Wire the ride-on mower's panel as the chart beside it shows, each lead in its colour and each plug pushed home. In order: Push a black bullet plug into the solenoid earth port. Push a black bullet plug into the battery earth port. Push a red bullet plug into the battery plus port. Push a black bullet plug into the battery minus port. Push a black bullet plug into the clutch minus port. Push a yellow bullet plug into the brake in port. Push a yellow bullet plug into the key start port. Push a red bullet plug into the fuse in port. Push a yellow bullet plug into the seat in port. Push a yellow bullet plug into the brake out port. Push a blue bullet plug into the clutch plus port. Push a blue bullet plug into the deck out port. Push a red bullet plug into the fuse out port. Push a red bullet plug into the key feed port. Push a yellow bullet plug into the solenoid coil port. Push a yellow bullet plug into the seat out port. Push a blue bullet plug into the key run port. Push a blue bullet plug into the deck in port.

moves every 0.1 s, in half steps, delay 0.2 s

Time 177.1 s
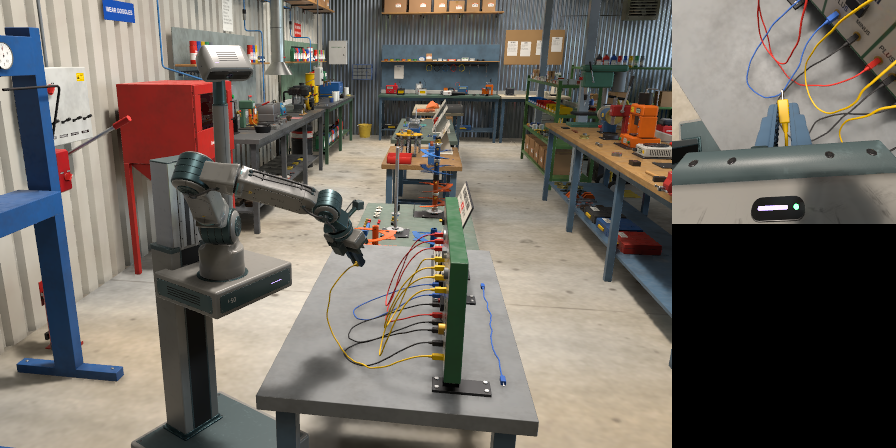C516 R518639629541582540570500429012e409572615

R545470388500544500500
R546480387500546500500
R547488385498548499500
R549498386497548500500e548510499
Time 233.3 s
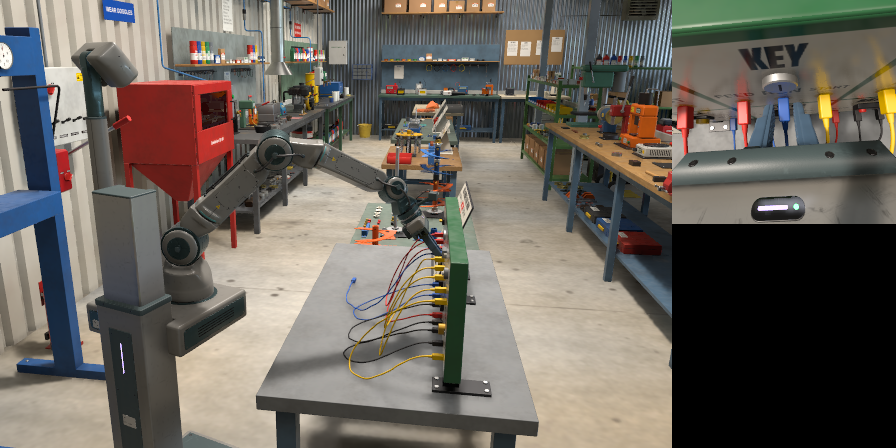C516 R574638649560579489484499401022e456561645

R428464558502472501500
R426480577502460501500
R431500594500452503500
R437518600500448503500
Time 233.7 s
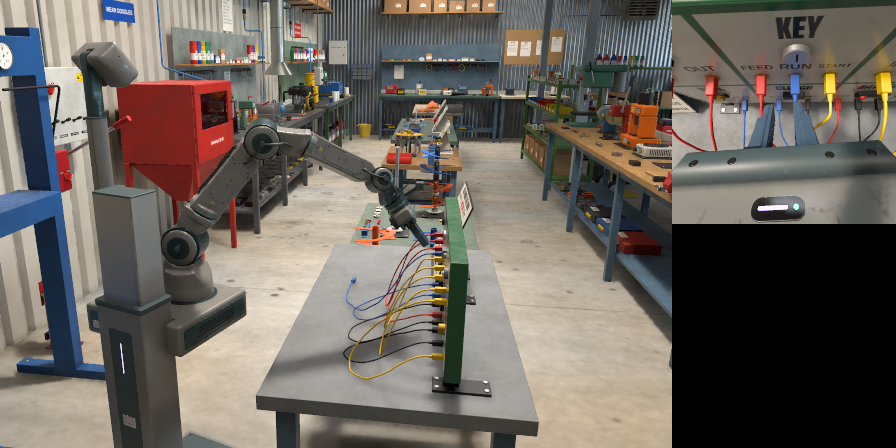C516 R560631660561579501502499400022e445552643

R438528601500448503500
R439536600500448503500
R439544600500448503500e517514465
R439552600502448501500e527522465
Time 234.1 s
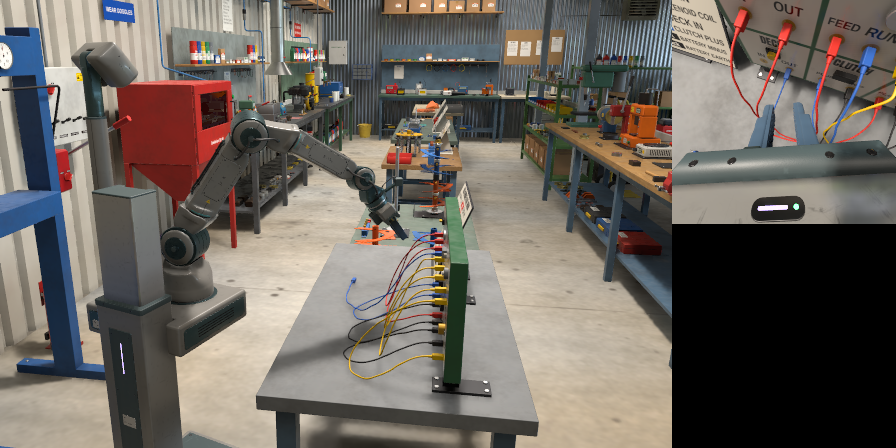C516 R548635679556580520535499406022e441550639

R441554598502450501500e533528473
R441558598500450500500e543536480
R440560595499450502500e551544483
R443564592499448502500e558552489
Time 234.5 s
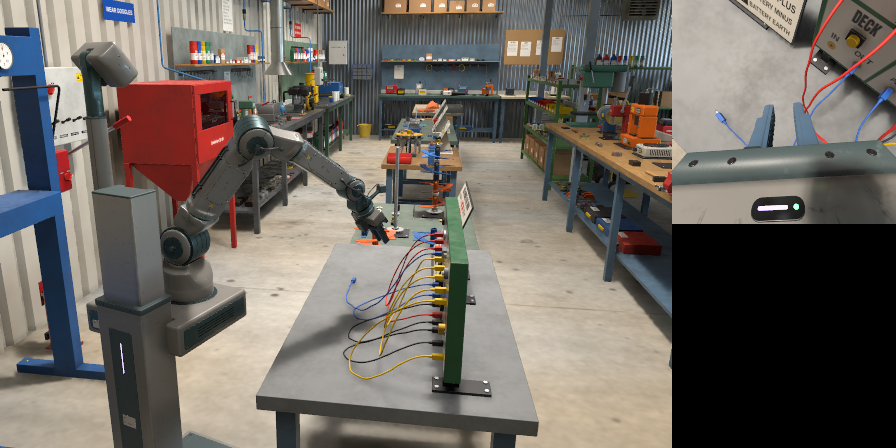C516 R534648702543581540570499429022e448555634

R447566590500448503500
R448572588502448501500
R451578584500452500500
R458582571500458500500
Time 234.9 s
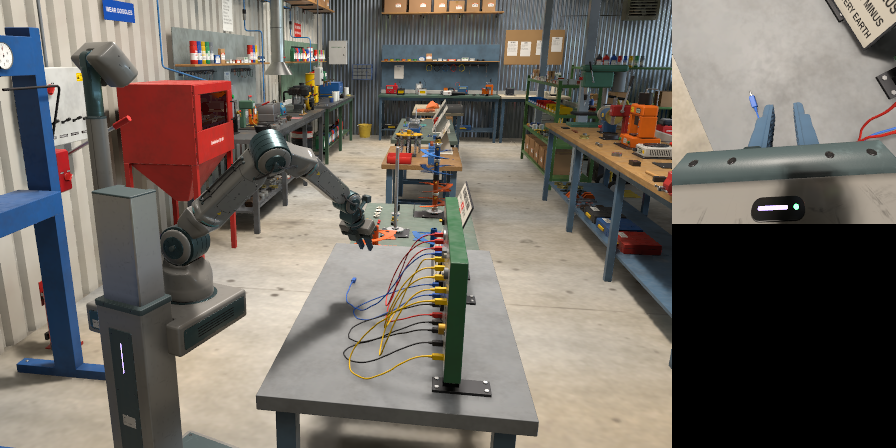C516 R523660720526582551590499456022e462568632

R469582557500466500500
R483570532500478500500
R492552514500490500500
R496528502
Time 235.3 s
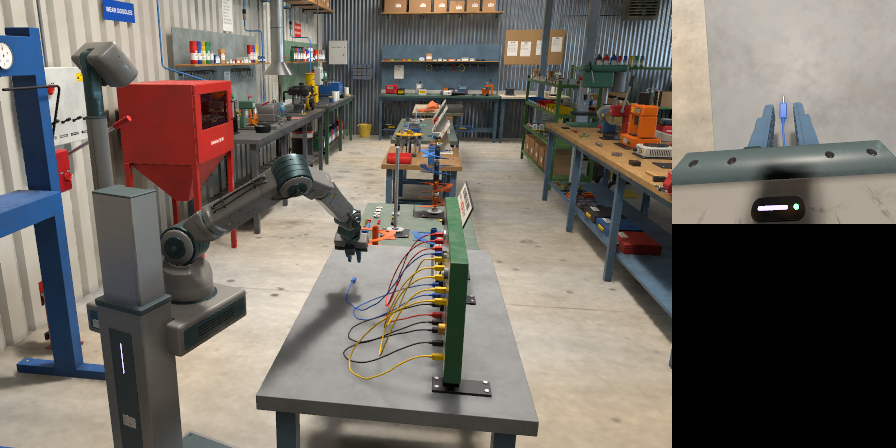C516 R515679734510582557599499484022e473584637

R498510499
hold
hold
R503510500500512500500
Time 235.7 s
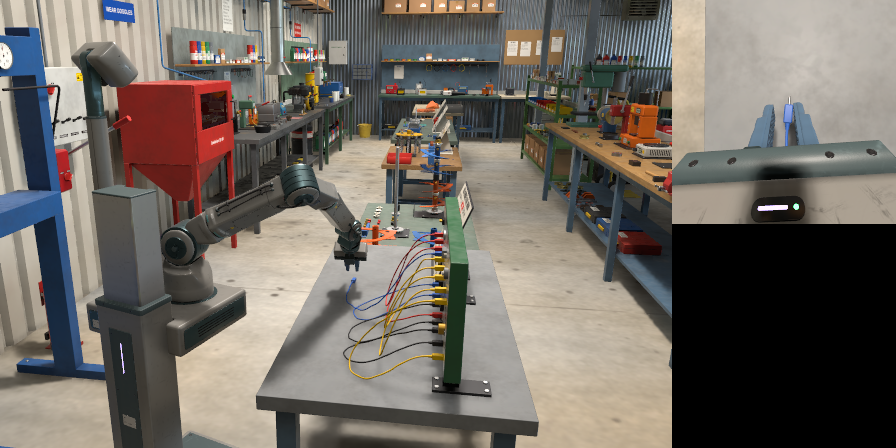C516 R515683734509582557599499486022e474586637

R506524502500522500500
R505536504500522500500
R504542501500516500500
R502540497500510500500
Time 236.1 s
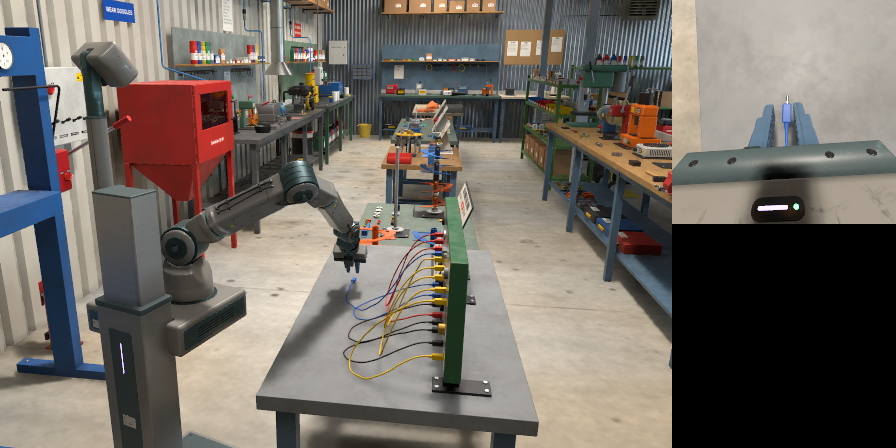C516 R516687735516582555597499474022e473583644

R501530498
R500516500
R500504500
hold
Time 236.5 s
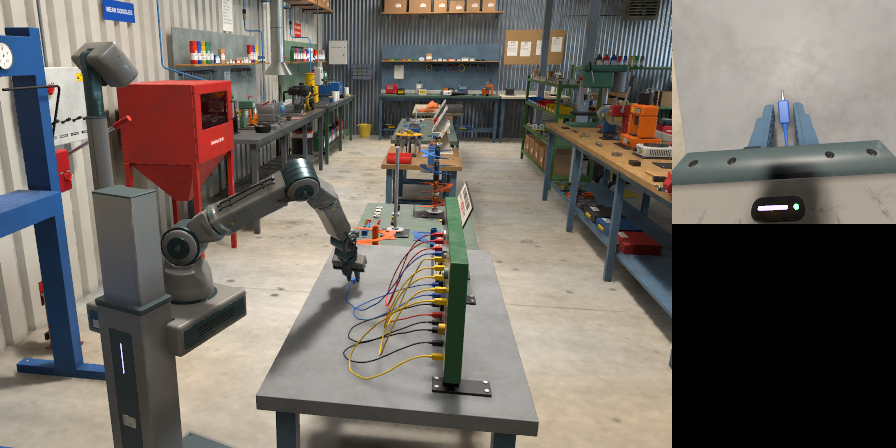C516 R516693735518582555595499470022e474585648

R500500500500500500478
hold
hold
hold
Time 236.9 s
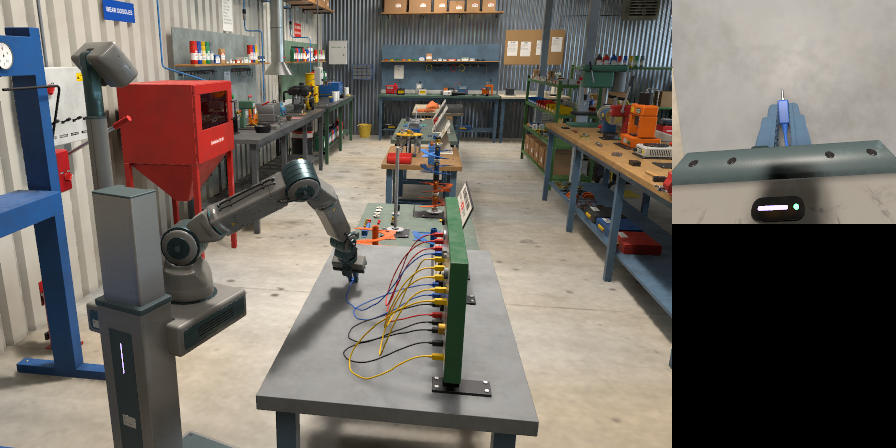C516 R516693735518582555595499470012e474585648

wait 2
R501474498
R506442495500504500500
R519412485500518500500
R535398474500532500500
R545400467500544500500
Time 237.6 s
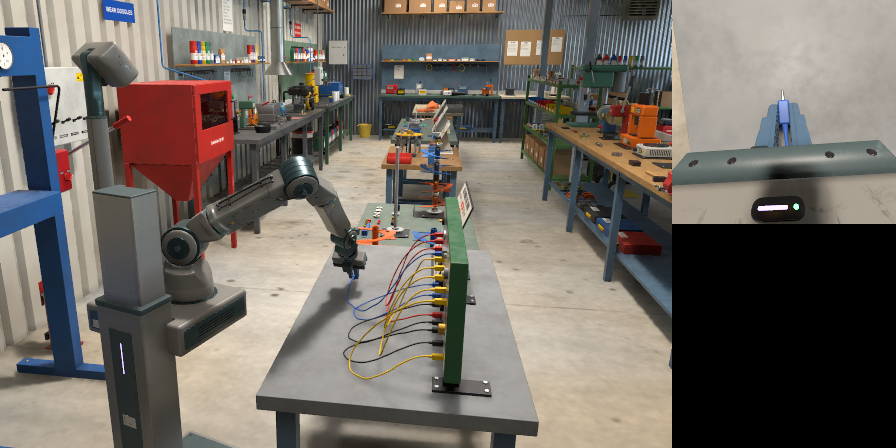C516 R517685734519582554594499467012e470577646

R549416462500550500500
R551434463500554500500
R549450462497554500500
R548466464498554499500
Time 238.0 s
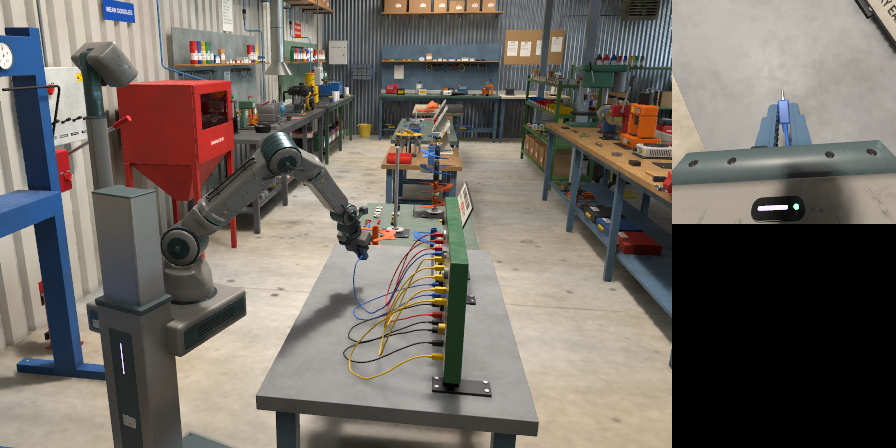C516 R527666726536581546579500438012e456561653

R548482464498554499500
R549500462500554500500
R553514460500554500500
R560530458498554499500
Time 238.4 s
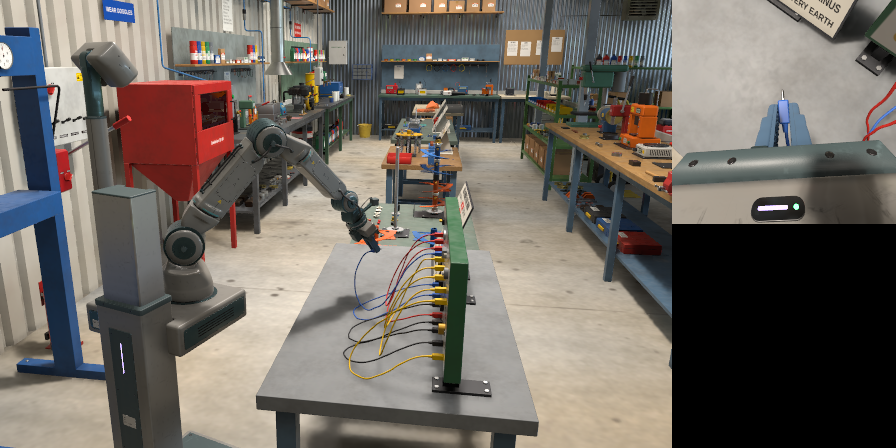C516 R537660718550582528549500413012e448557669

R571544453498554499500
R584552449498550499500
R596556443497546500500e556584545
R598548447497538500500e563588523
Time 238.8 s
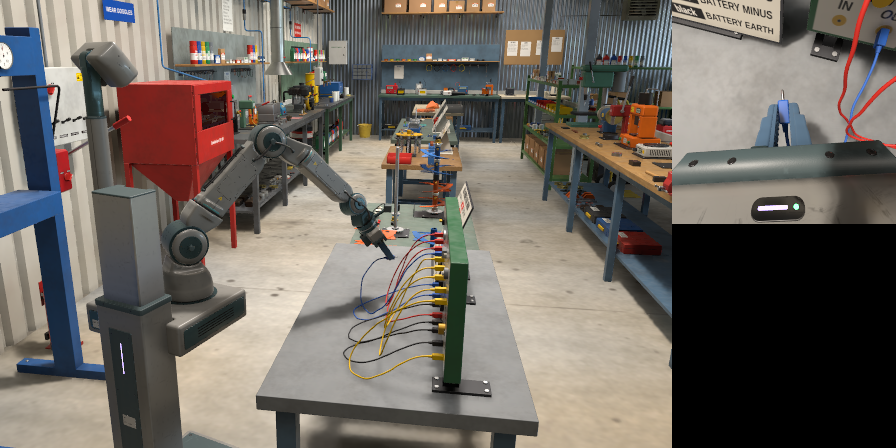C516 R551666709557582507511501401012e452567685

R594536453498528499500
R574520468498516499500
R553510480
R529504492
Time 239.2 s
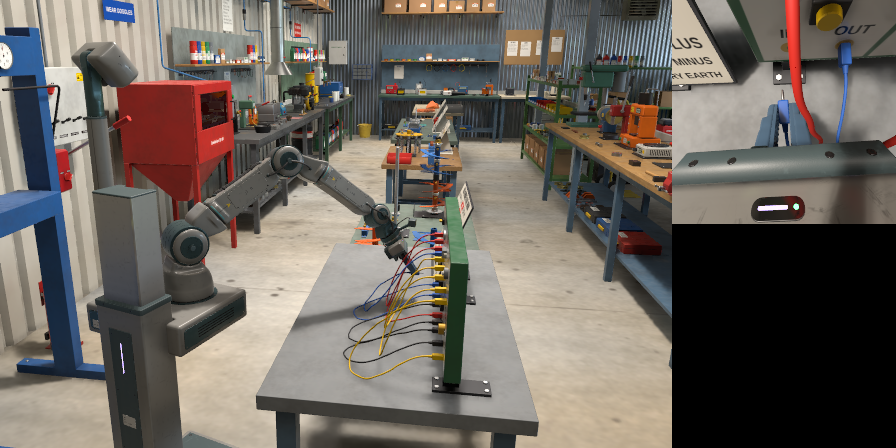C516 R572674698557582491485500401012e464583687

hold
R500500500501500498500
hold
hold
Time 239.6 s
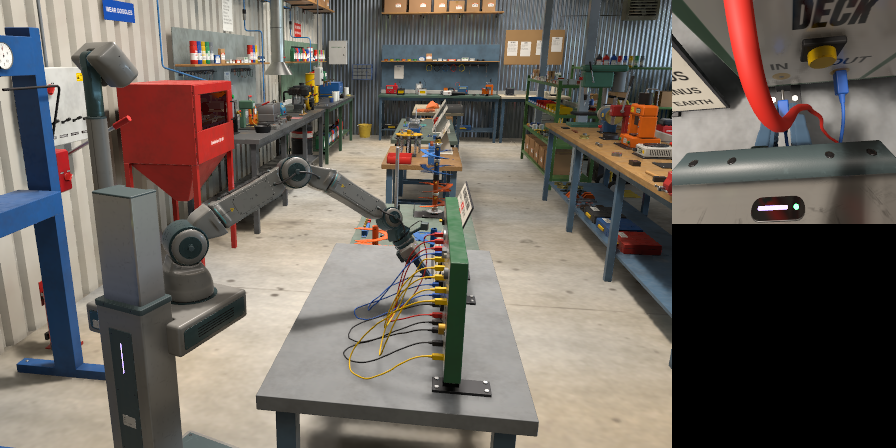C516 R576675697557581491485500401012e466586686

hold
hold
hold
R508500499
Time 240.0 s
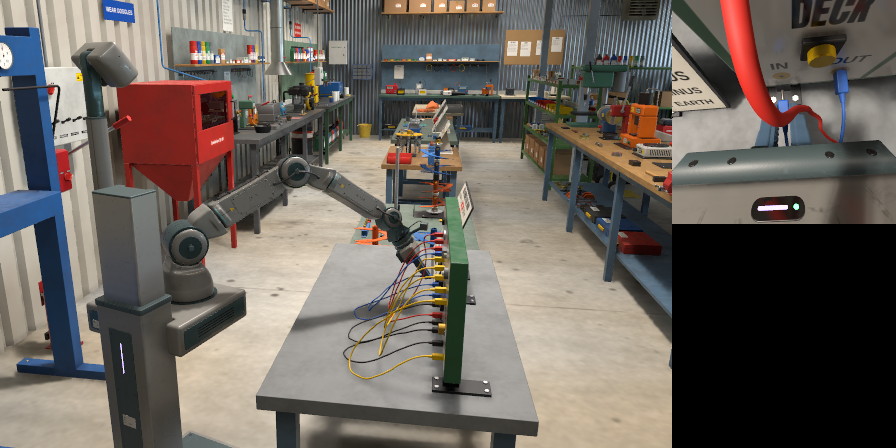C516 R576675697558581491485500401012e466586686

R517500498
R520500497498500499500
R518500496
R517500498
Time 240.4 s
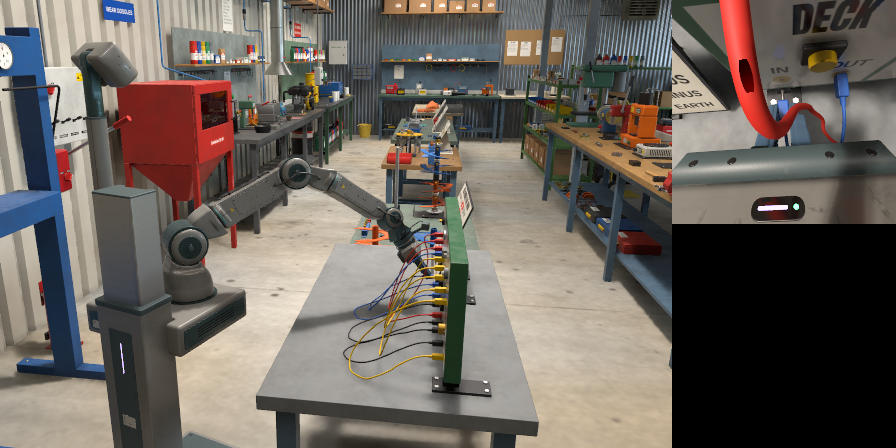C516 R579675697558581491485500401012e468588686

R518500496
R520498497
R522500497
R521500499
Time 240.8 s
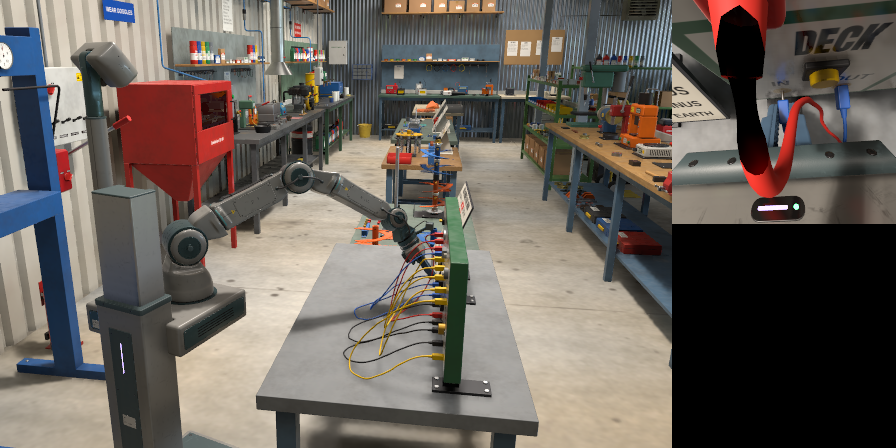C516 R582675696558581490484499401012e470592685

R521502499
R521502499
hold
R504502501
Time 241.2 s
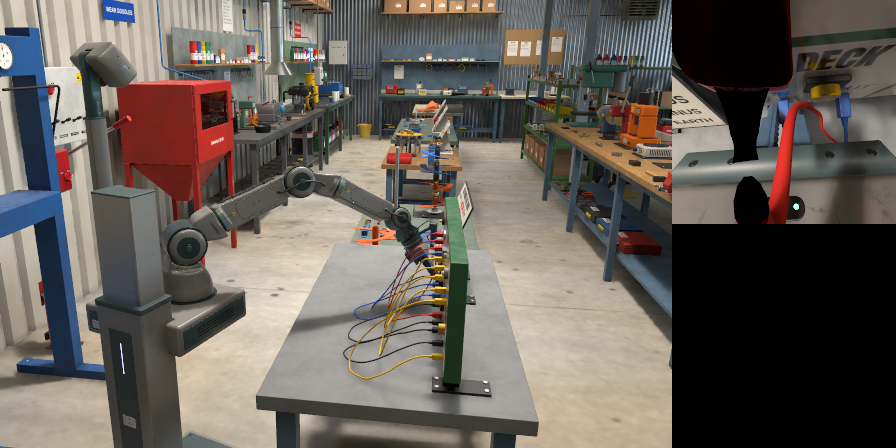C516 R584675696557581490484499401012e471594684

R496502502
R493500502
hold
hold
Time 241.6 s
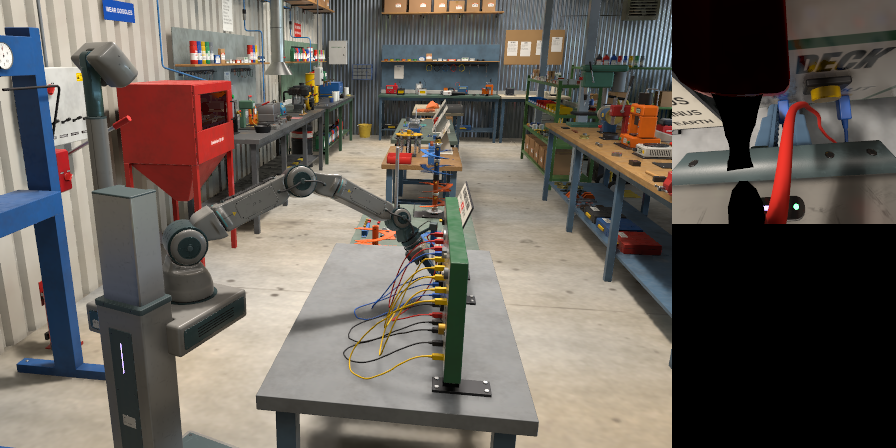C516 R584675696559580491485500401012e470592684

R498498499500500500500
hold
hold
hold
R500498500
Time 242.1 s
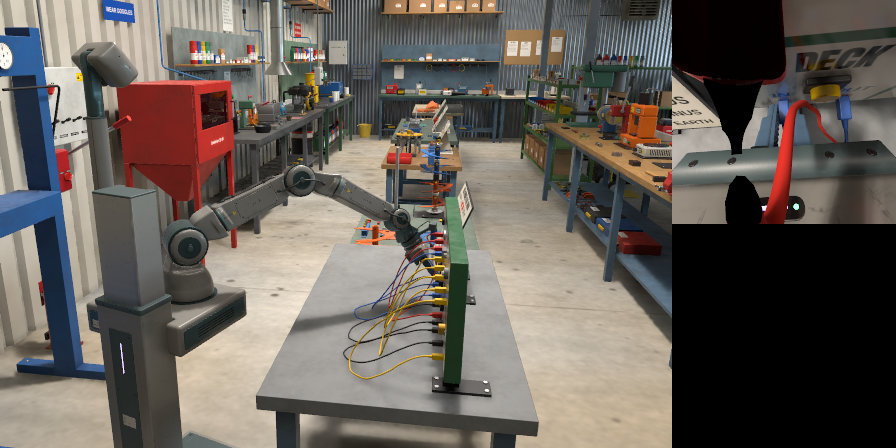C516 R584675696559580491485500401012e470592684

hold
hold
hold
R499500502500500500510
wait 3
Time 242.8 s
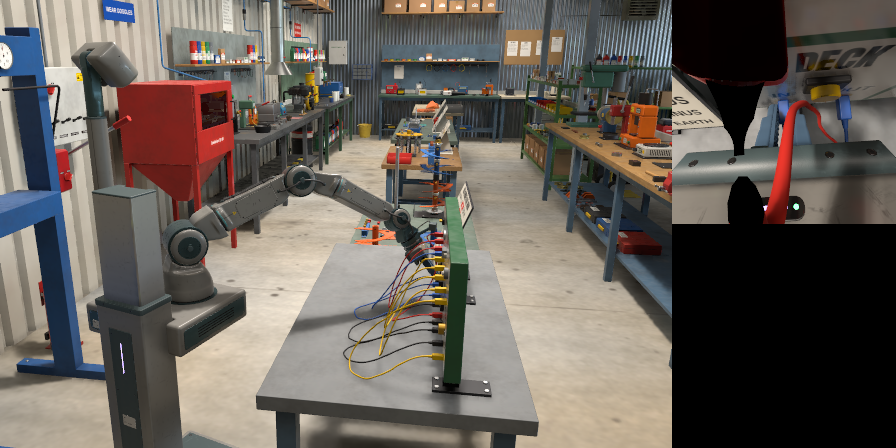C516 R583675696559580490485499401022e470592685

hold
R486490502502500501500
R465478506
R438464516
R413458525499500502500
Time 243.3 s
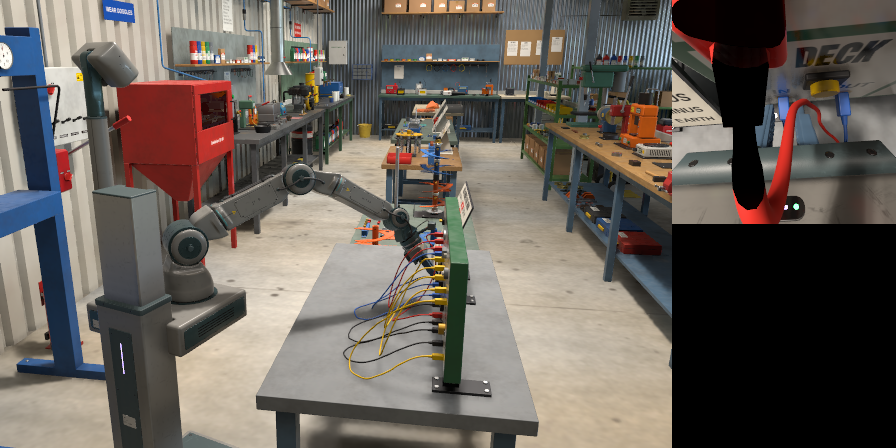C516 R580673696559580491485500401022e468588685

R401456531
R396458531
R396456531
R398452528500500503515
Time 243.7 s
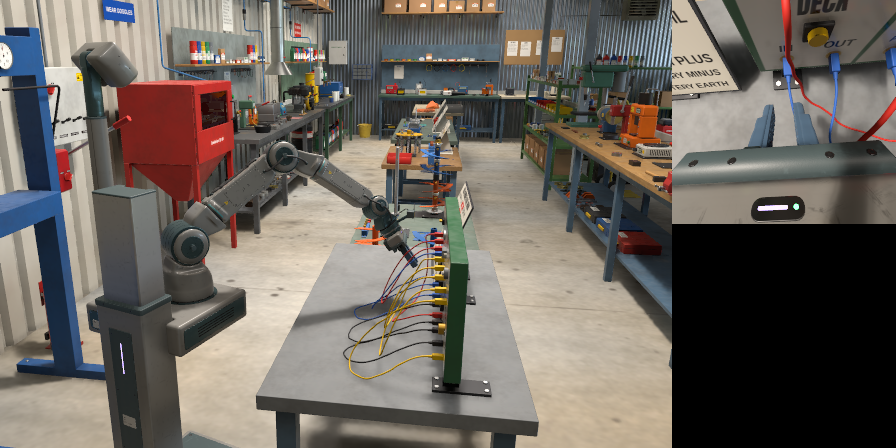C516 R560664702559581491485500401022e452572691

R400442522
R405434513499502502529
R414424505499502502500
R425414496499500502507
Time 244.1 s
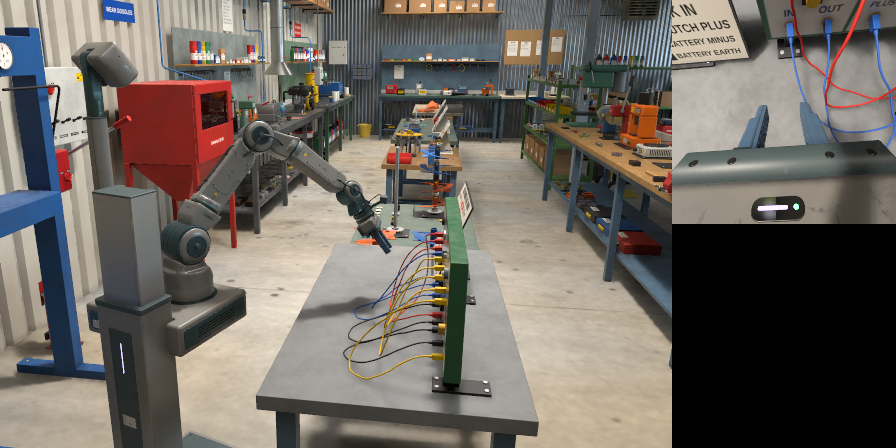C516 R537650707558581491485500401052e433557693

R442408486
R459412481
R476432482
R488456486
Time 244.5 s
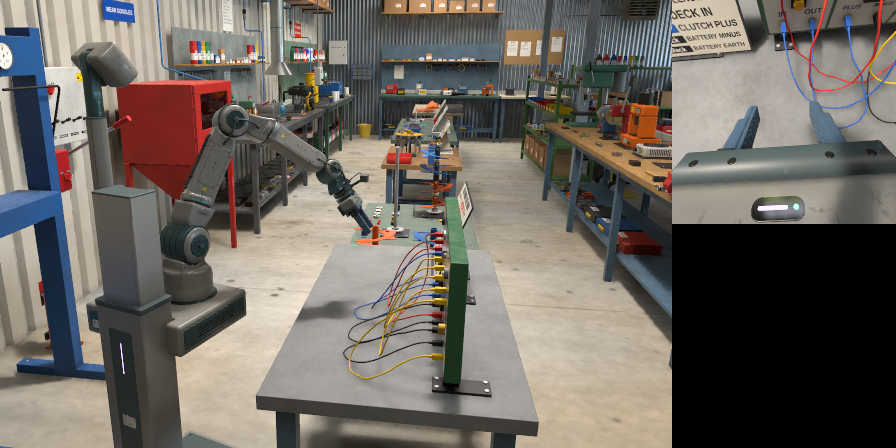C516 R525631705558581492485500401059e418546684

R495478494
hold
hold
hold
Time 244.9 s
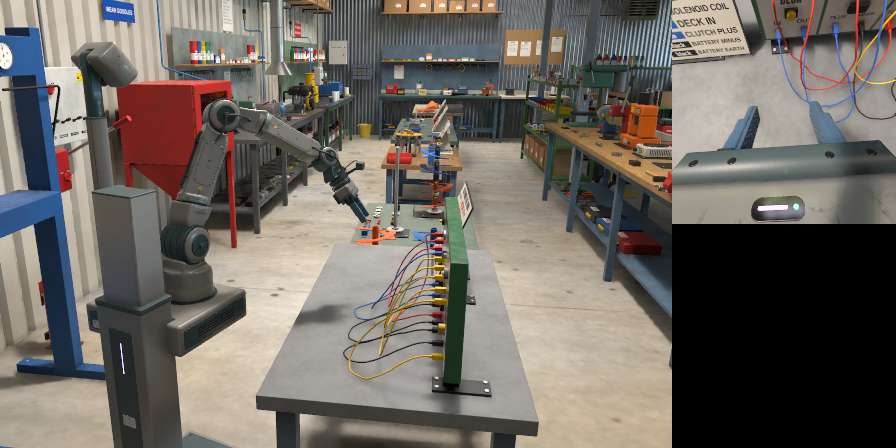C516 R524627703557581491485500401059e415544680

hold
hold
hold
hold
